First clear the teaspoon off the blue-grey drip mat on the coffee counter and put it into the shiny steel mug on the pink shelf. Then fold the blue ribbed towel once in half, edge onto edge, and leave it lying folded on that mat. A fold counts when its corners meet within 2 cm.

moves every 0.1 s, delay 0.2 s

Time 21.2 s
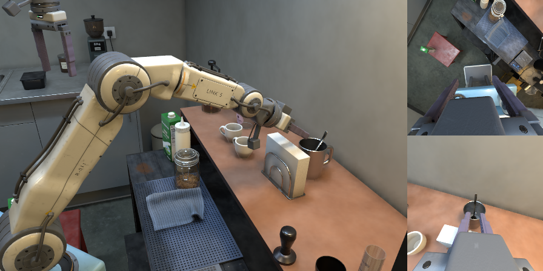C528 R562608446569558543554498416023e456546381 L408568451500600500589500455080e354536412

R429525494482484508506
R430532501481481509500
R430536505480479509506
R431537506480477509500
R432538507480476509507
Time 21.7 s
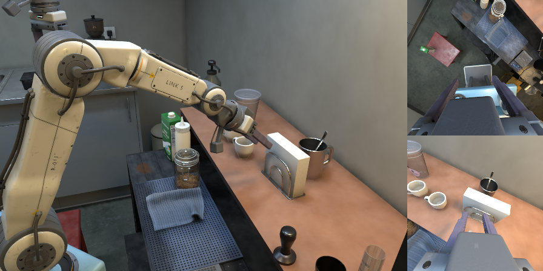C528 R533616441556573541569486429041e443539376 L408568451500600500589500455080e354536412

R433539507480475509500
R434541507480473509509
R436544507480472509500
R438547507480471509511
R443551508480470509500
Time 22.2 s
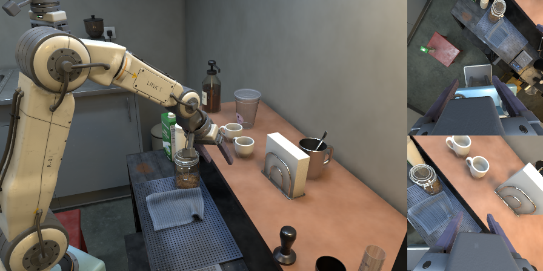C528 R507631444535587534589480459057e440538378 L408568451500600500589500455080e354536412

R447554508480470510509
R454558508480471510500
R460561508482473510503
R470565506485477508500
R479566504489483507500
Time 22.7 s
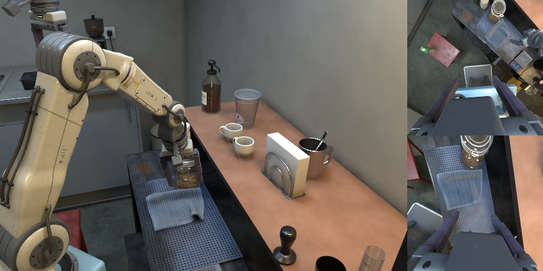C528 R482655447510599514599489510080e444546395 L408568451500600500589500455080e354536412

R489559501492489505500
R494546500495494503500
R498528499
hold
hold
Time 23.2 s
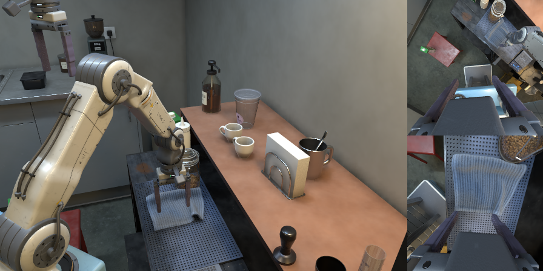C528 R475677448500600500595500531080e450557408 L408568451500600500589500455080e354536412

hold
hold
R501509500
R501518500
R501525500
R501525500
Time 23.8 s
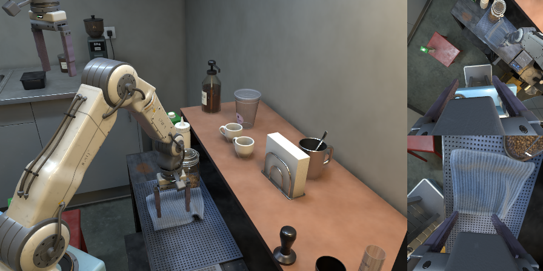C528 R475682448500600500595500531080e452561411 L407568451500600500589500455080e354536412

R501521500
R501516498
R503510491500499500500
R505504482
R506502473500499500500
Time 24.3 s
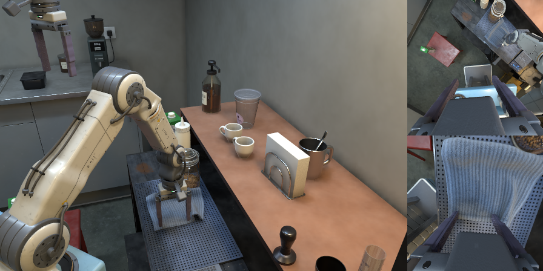C528 R476691448500600500595500531080e454566414 L408568451500600500589500455080e354536412

R507502469
R507502467
R507502467499499500500
R507502467
R507502467 L501502500500500500497
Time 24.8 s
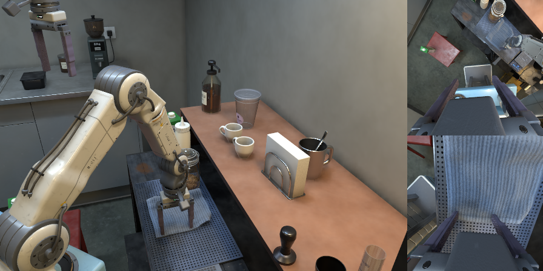C528 R478691438500600501595499532080e458563409 L407568451500600500589500455080e354536412

R507502467 L506513500500503500500
R507502467499500500500 L512526499500507500496
R507502467 L520542498500511500500
R507502467499501500500 L525553498500513500496
R507502469 L528560498500514500500
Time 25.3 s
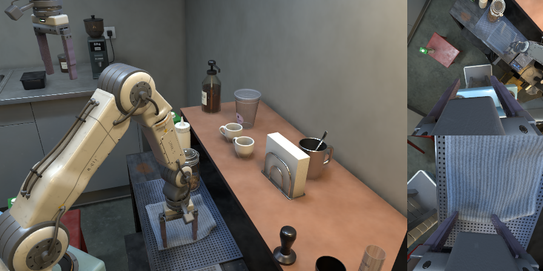C528 R482691426500600501595500532080e462560403 L410573451500600500587500451073e354536412

R506500472499501500500 L529563498500514500496
R503488480499503500500 L530563498500514500500
R500475488499506500492 L530563498500514499495
R495468495499517500500 L529563498500514499500
R490471499499529500493 L529562498500514499496
